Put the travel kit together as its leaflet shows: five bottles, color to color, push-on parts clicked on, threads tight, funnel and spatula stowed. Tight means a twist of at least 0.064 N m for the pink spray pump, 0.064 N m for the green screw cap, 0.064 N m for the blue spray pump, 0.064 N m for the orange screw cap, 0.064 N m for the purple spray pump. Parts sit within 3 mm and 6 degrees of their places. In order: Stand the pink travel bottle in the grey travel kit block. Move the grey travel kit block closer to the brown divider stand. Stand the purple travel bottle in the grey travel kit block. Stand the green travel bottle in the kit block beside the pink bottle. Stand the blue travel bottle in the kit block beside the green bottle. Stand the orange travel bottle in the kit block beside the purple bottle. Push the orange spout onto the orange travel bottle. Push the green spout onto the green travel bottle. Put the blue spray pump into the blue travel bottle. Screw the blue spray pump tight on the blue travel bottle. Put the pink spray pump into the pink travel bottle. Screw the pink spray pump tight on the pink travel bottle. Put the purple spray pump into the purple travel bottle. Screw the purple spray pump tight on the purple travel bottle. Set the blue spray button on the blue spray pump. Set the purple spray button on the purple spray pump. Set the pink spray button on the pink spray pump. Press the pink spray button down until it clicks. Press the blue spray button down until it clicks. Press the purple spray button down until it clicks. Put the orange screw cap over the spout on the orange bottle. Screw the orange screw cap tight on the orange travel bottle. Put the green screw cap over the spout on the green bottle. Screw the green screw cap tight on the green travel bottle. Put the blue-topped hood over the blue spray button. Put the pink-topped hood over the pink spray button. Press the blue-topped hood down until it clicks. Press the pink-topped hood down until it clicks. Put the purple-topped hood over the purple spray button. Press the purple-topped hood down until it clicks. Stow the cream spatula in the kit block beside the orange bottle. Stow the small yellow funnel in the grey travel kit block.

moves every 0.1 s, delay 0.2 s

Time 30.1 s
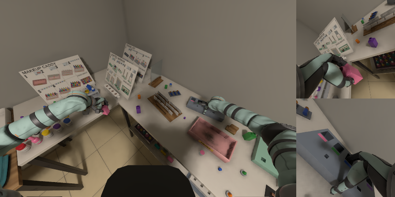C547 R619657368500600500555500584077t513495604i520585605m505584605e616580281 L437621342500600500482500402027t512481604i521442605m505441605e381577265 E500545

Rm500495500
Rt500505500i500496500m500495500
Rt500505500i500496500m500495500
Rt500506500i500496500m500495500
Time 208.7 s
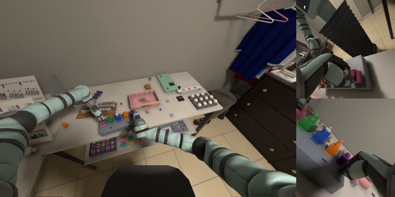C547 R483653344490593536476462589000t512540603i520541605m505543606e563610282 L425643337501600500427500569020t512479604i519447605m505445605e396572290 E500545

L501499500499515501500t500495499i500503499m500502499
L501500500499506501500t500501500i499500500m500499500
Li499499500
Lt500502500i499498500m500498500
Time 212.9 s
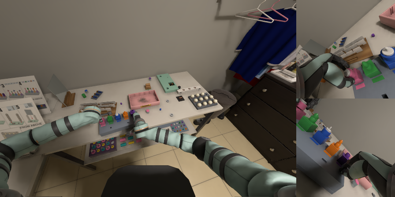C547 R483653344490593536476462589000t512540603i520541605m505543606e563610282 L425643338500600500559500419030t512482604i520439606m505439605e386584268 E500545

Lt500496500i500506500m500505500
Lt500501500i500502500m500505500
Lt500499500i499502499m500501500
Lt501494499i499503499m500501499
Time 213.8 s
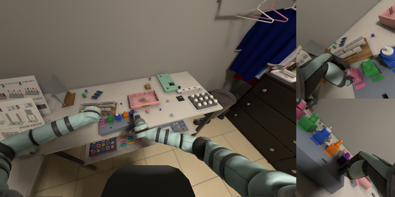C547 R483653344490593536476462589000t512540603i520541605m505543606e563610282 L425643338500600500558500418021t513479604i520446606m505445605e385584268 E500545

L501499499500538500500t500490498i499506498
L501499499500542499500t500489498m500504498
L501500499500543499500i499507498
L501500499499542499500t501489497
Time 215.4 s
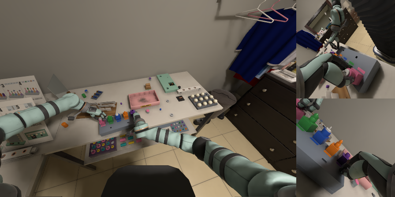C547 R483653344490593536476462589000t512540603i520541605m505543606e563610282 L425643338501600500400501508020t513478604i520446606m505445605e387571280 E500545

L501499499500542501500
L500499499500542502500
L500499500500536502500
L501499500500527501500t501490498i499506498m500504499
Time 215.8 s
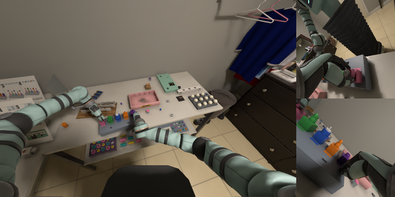C547 R483653344490593536476462589000t512540603i520541605m505543606e563610282 L426644337502600500421501561020t512478604i520446606m505445605e396572289 E500545

L501499499500516501500t500496499i500503499m500502499
L500499500500506501500t500501500i500499500m500499500
Lt500501500
L501499499500500501500t500502500i500498500m500498500
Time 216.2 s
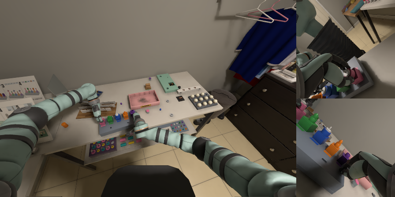C547 R483653344490593536476462589000t512540603i520541605m505543606e563610282 L425644337501600500453501588020t513479604i520446606m505445605e403573294 E500545

Lt500502500i500498500m500498500
Lt500503500i500496500m500496500
Lm500497500
Lt500501500i500496500
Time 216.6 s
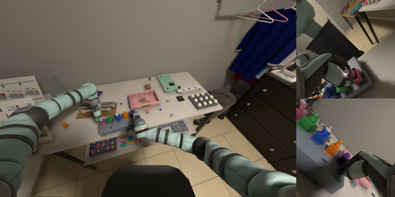C547 R483653344490593536476462589000t512540603i520541605m505543606e563610282 L425644337500600500454500589025t512481604i521444606m505443605e403573295 E500545

Lm500499500
hold
hold
L501499500500490500500i499500499
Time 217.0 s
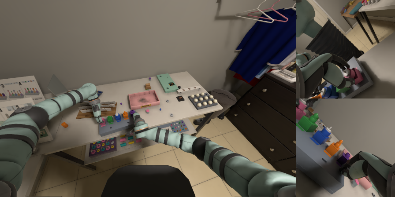C547 R483653344490593536476462589000t512540603i520541605m505543606e563610282 L425644337500600500454500589030t512482604i521439606m505440605e403573294 E500545

L501499500500478500500
L500498500500467500500
L500498499500458500500e474496479
L500499499500453500500
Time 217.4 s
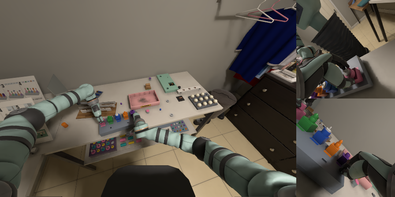C547 R483653344490593536476462589000t512540603i520541605m505543606e563610282 L425644337500600500435500576030t512482604i520439605m505440605e401573293 E500545

L500499500500452500500
L500498500501453499500
L501498499501453499500e475488470
L501498499500452500500
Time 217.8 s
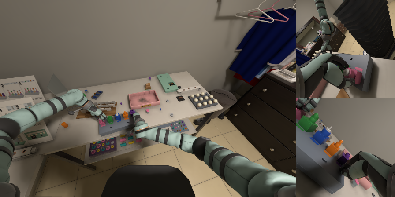C547 R483653344490593536476462589000t512540603i520541605m505543606e563610282 L425644337499600499401499515030t512482604i520439605m505440605e389571282 E500545

L500499500500454500500
L501499500501462500500
L501498499501470500500e495478498
L501498499501473500500
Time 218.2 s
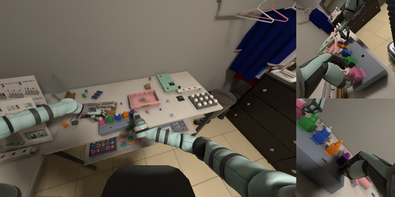C547 R483653344490593536476462589000t512540603i520541605m505543606e563610282 L425644338499600499419499442030t512482604i520439605m505440605e379562270 E500545

L502499499500473499500e498492498
L503499499500473499500e496516487
L501498500500471500500e495527480
L499498500500467500500
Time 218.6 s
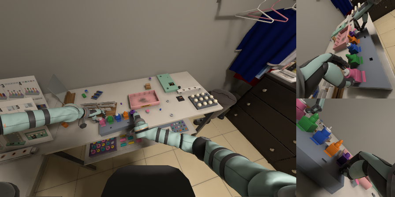C547 R483653344490593536476462589000t512540603i520541605m505543606e563610282 L426644337500600499444499417030t512482604i520439605m505440605e378558270 E500545

L499498501501461501500
L500498501501455501500
L501499501501452500500
L501499500501455501500
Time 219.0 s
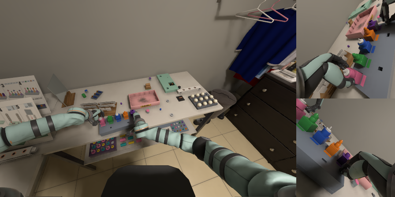C547 R483653344490593536476462589000t512540603i520541605m505543606e564610282 L425643338500600499496499400030t512482604i520439605m505440605e378569264 E500545

L501499499500464501500
L501499499500476501500
L501499499500488501500
hold
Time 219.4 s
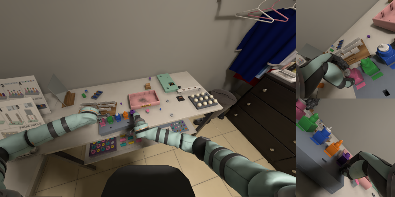C547 R483653344490593536476462589000t512540603i520541605m505543606e563610282 L425643338501600500553500415030t512482604i520439605m505440605e384582266 E500545

hold
Lt500497500i500502500m500503500
L501499500t500496500i500504500m500504500
Lt500496500m500504500
Lt500496500i500503500m500504500
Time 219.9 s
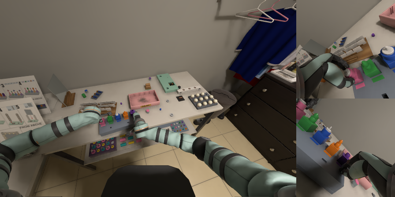C547 R483653344490593536476462589000t512540603i520541605m505543606e563610282 L425643338500600500559500419028t512481604i520440605m505441605e386585267 E500545

Li500503500m500504500
Lt500501500i500503500m501500500
Lt500499500i500499500m500501500
Lt501494499i500500499m500502499
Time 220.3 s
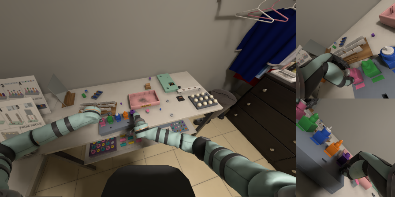C547 R483653344490593536476462589000t512540603i520541605m505543606e563610282 L425643338500600500559500419022t512479605i520444605m505445605e386585267 E500545

Lt501489498i500502500m500504499
Lt501488497i500504499m500505498
L501499500500503500500t501490497
L501499500500511500500i499506499m499507498
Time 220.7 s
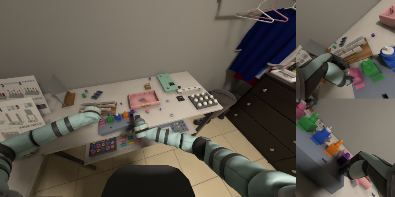C547 R483653344490593536476462589000t512540603i520541605m505543606e563610282 L425643338500600500559500419021t513477604i520443605m506444605e386585267 E500545

L500499499500521500500
L500499499500532500500i499505499
L501499500499539500500
L501499500499542499500e486469495
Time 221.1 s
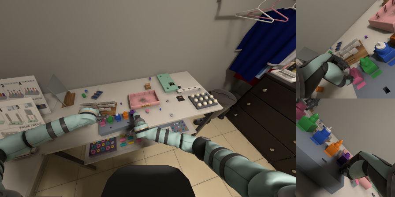C547 R483653344490593536476462589000t512540603i520541605m505543606e563610282 L425643338500600500538500407020t513477604i520444605m505446605e383581265 E500545

L501499499500543499500
L501500499500543499500t499489498m501504498
L502500499499541499500
L501499499500535499500e504468522
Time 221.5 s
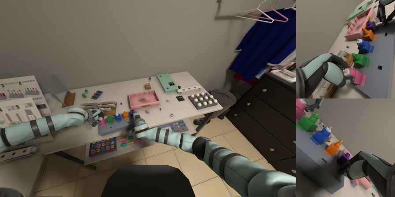C547 R483653344490593536476462589000t512540603i520541605m505543606e563610282 L425644337500600499474499403020t514477604i520444605m505446605e378569263 E500545

L499499500500529500500
L499499501500528501500e503508503
L501499500500535500500
L501499499500541499500
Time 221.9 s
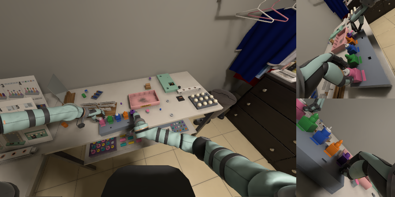C547 R483653344490593536476462589000t512540603i520541605m505543606e563610282 L425644338499600500426499433020t512477604i520444605m506445605e378560270 E500545

L502499499500543499500
L502499499500543500500
L502499500500543500500
L501499499500542500500
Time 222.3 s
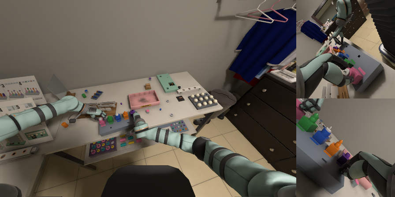C547 R483653344490593536476462589000t512540603i520541605m505543606e563610282 L425644338500600500402500482020t512477604i520444605m506445605e382568273 E500545

L501499499500542501500
L501499499500543501500
L501499499499543501500
L500499499500541502500e525499524
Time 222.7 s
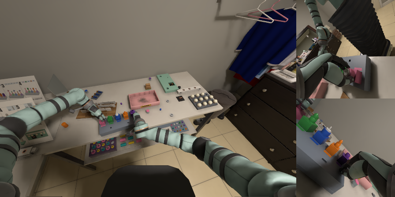C547 R483653344490593536476462589000t512540603i520541605m505543606e563610282 L425644337501600500411501546020t512477604i520444605m506445605e391573284 E500545

L501499500500533502500
L501499500500523501500t501493498i500503499m500504499
L500499499500511501500t500498500i500501500m500501500
L500499499500503501500t500501500i500499500m500499500
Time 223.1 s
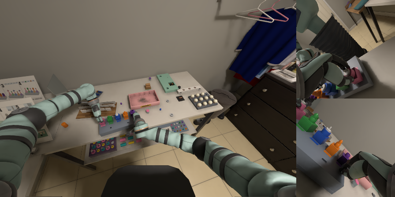C547 R483653344490593536476462589000t512540603i520541605m505543606e563610282 L425644337501600500451500587020t512477604i520444605m506445605e402573294 E500545

Lt500501500i500498500m500498500
Lt500502500i500498500m500498500
Lt500502500i500497500m500497500
Lt500503500
Lt500502500i500499500
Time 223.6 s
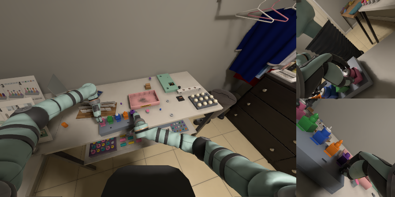C547 R483653344490593536476462589000t512540603i520541605m505543606e563610282 L425644337500600500454500589025t512480605i520442605m506443605e403573294 E500545

Lm500498500
hold
Li500499500
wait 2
L501498499499490500500
L501499499499478500500
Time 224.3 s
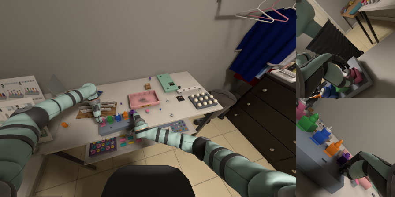C547 R483653344490593536476462589000t512540603i520541605m505543606e563610282 L425644337500600500454500589030t512482605i520439605m506439605e403573294 E500545

L500499499500467500500
L500499499500458500500
L500498500500453500500e471495473
L500498500501452500500
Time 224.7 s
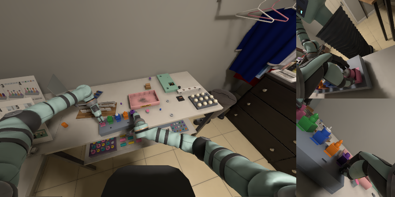C547 R483653344490593536476462589000t512540603i520541605m505543606e563610282 L425644337500600499423501564030t512482605i520439605m506439605e398573290 E500545

L501499499501453500500
L501499499500453500500
L500499500500452500500e479484473
L500498500501453500500
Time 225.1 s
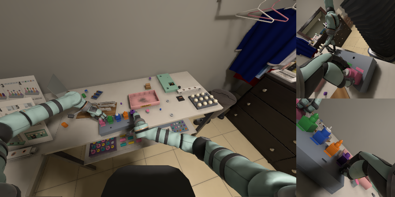C547 R483653344490593536476462589000t512540603i520541605m505543606e563610282 L425644337499600499401499488030t512482605i520439605m506439605e384570275 E500545

L501498499501461500500
L501498499501469500500e495478499
L501499500500472500500
L502499499500472499500e497497495
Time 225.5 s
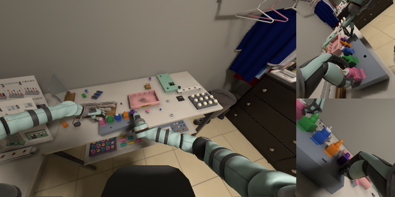C547 R483653344490593536476462589000t512540603i520541605m505543606e563610282 L425644337499600499422499437030t512482605i520439605m506439605e379563270 E500545

L503499499500471499500e495520482
L501498500501470500500
L499498500501465501500
L500499501500458501500
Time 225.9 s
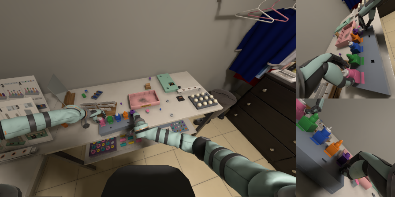C547 R483653344490593536476462589000t512540603i520541605m505543605e563610282 L426644337501600498456499410030t512482605i520439605m506439605e377562267 E500545

L500498501501453501500
L500498500501452501500
L500499500501457501500
L501499500500467501500
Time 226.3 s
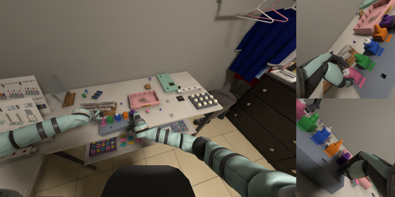C547 R483653344490593536476462589000t512540603i520541605m505543605e563610282 L425644337501600499519499402030t512482605i520439605m506439605e379575263 E500545

L501499500500480501500
L501499499500492501500
hold
hold
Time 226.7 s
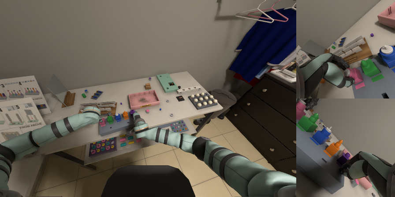C547 R483653344490593536476462589000t512540603i520541605m505543605e563610282 L425644338500600500558500419030t512482605i520439605m506439605e386585266 E500545

Lt501494500i500504500m500505500
hold
Li500504500m500505500
Lt500500499m500505500
Lt500497499i500501500m500501499
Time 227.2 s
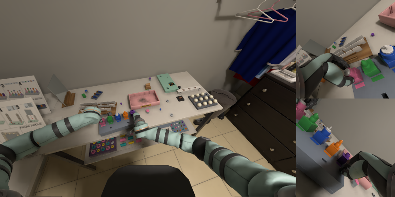C547 R483653344490593536476462589000t512540603i520541605m505543605e563610282 L425644337500600500558500419023t513478605i520442605m506443605e386586267 E500545

Lt501491498i499503500m499503499
Lt501486497i499505499m499504498
Lt501486496i499506498m499506498
L501499500500504500500t501486496i499507498m500507497
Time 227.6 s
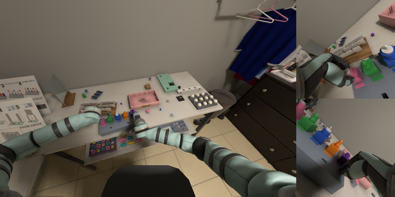C547 R483653344490593536476462589000t512540603i520541605m505543605e563610282 L425644337500600500558500419022t513478604i520443605m506444605e386586267 E500545

L501499500500511500500
L501499499500520500500m500507498
L501499499499529500500i499508498
L500499500499534500500
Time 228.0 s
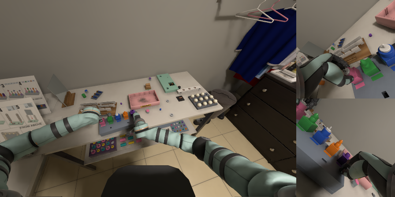C547 R483653344490593536476462589000t512540603i520541605m505543605e563610282 L425644338500600500552500414020t513476604i520443605m505445605e385584266 E500545

L500499500500535499500
L501499499500535499500
L501499499500536499500
L502499499499536499500
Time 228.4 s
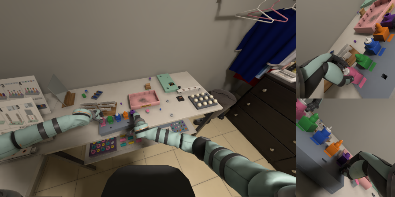C547 R483653344490593536476462589000t512540603i520541605m505543605e563610282 L425644338500600499505499400019t513476604i520443605m505445605e379575263 E500545

L501499499499535499500
L500499499500534500500t500487496
L500499500501532500500
L500499501500532500500
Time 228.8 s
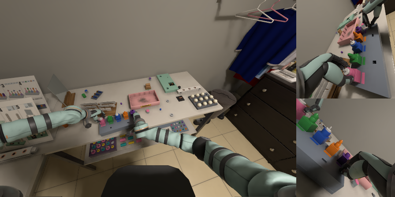C547 R483653344490593536476462589000t512540603i520541605m505543605e563610282 L425644337500600498447499415019t513476604i520443605m505445605e378561267 E500545

L502499500500534500500
L502498499500536499500
L502498499500536499500
L502499499500535500500e514512519
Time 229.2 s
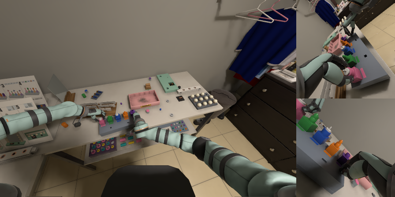C547 R483653344490593536476462589000t512540603i520541605m505543605e563610282 L425644338499600500413499452019t513476604i520443605m505445605e380566270 E500545

L501499499500535500500
L501499499499536500500
L501499499499536501500
L501499499500535501500
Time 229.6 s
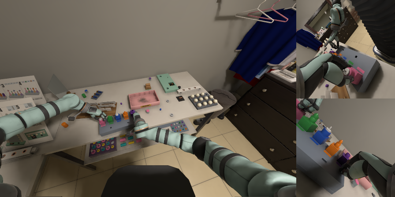C547 R483653344490593536476462589000t512540603i520541605m505543605e563610282 L425644337501600500400501504019t513476604i520443605m505445605e387571279 E500545

L501499499500535501500t498487496m501505498
L501499499500536501500
L501499498500536501500t496487496
L500499498499533501500e521498519
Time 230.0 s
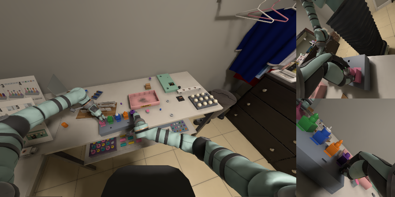C547 R483653344490593536476462589000t512540603i520541605m505543605e563610282 L425644337501600500413501550019t515476604i520443605m505446605e394573286 E500545

L500499499499526501500t492487496i500506499
L501498499500519501500
L501498499500510501500
hold
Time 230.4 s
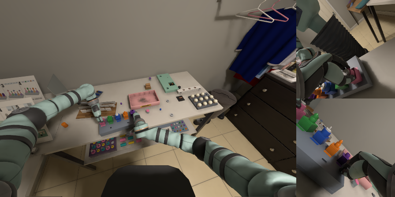C547 R483653344490593536476462589000t512540603i520541605m505543605e563610282 L425644337501600499446501584019t517477604i520445605m505445605e402573294 E500545

hold
Lt496491498i499503499m500504499
Lt499498500i500501500m500501500
Lt500501500i500499500m500499500
Lt500501500i500498500m500498500
Lt500501500i500498500m500498500
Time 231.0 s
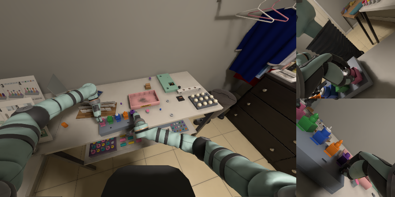C547 R483653344490593536476462589000t512540603i520541605m505543605e563610282 L425644337500600499454501589021t515478605i520443605m505444605e403573295 E500545

Lt500502500i500497500m500497500
Lt500503500i500497500m500497500
hold
hold
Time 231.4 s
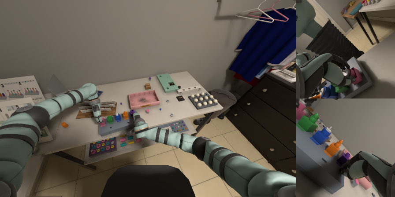C547 R483653344490593536476462589000t512540603i520541605m505543605e563610282 L425644337500600499454501589026t515480605i520441605m505442605e403573295 E500545

Lt499501500
Lt498500500
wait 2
L501499499501491500500t499500500
L501499499501480500500
L500498499501470500500
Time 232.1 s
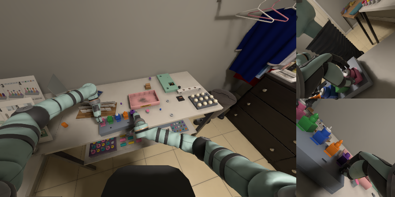C547 R483653344490593536476462589000t512540603i520541605m505543605e563610282 L425644337500600499452501588029t513482605i520439605m505440605e403573295 E500545

L500498499500461500500
L501499500500457499500
L501499500500457499500e475495475
L501498499500457500500
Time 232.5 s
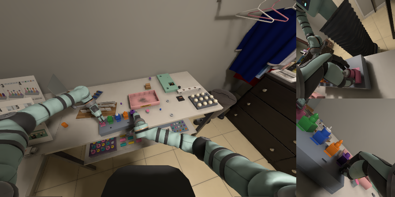C547 R483653344490593536476462589000t512540603i520541605m505543605e563610282 L425644337500600500411500546029t513482605i520439605m505440605e393573285 E500545

L501498499501457500500
L501498500501457500500
L500498500501459499500
L500499500501466499500
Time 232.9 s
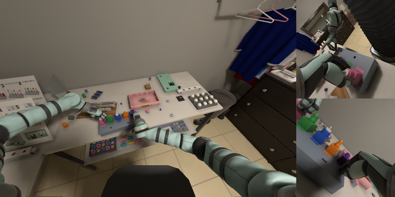C547 R483653344490593536476462589000t512540603i520541605m505543605e563610282 L425644337499600500402499482029t513482605i520439605m505440605e383569274 E500545

L501499500500476499500e493487493
L502498499500488499500
L501498499501496500500
L501499499
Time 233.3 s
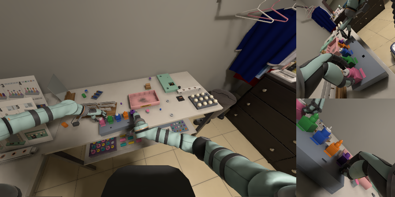C547 R483653344490593536476462589000t512540603i520541605m505543605e563610282 L425644338500600500415500448029t513482605i520439605m505440605e379565270 E500545

Lt500496500i500503500m500503500
Lt500494500i500505500m500505500
Lt500494500i500505500m500505500
Lt500494500i500505500m500506500
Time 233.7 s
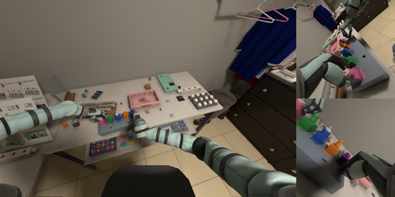C547 R483653344490593536476462589000t512540603i520541605m505543605e563610282 L425644337500600500416501446025t513479605i520442605m505442605e379564269 E500545

Lt500500499i500505500m500500499
Lt500495499i499501500m500502499
Lt501490497i499503499m500504498
Lt501485496i499504498m500507498
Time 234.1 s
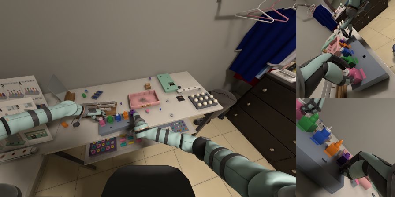C547 R483653344490593536476462589000t512540603i520541605m505543605e563610282 L425644337500600500416501446022t513479605i521445606m505443606e379564269 E500545

L501499500500501500500t501488497m500506498
L501499500499508500500
L501498499500516501500
L501498499500525500500
